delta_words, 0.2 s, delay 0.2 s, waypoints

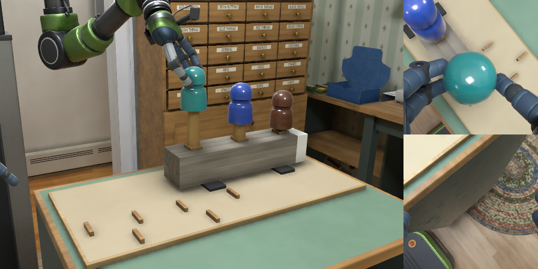R -372 349 703, 56 81 -13, -13 -7 -99, 126, tips 0 -75 146, 12 74 147, -12 74 147. L -19 181 928, 50 86 -10, -22 2 -97, 44, tips 0 31 145, 12 -31 147, -12 -30 146. Base. Camera 433, 0 32 95, 100 -2 0

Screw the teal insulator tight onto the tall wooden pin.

R right 1 down 1 near 1 L right 1 up 1 near 3 tipnear 1 ccw 5 tipright 1 open 6t500504500i500496500m500496500 B500500500
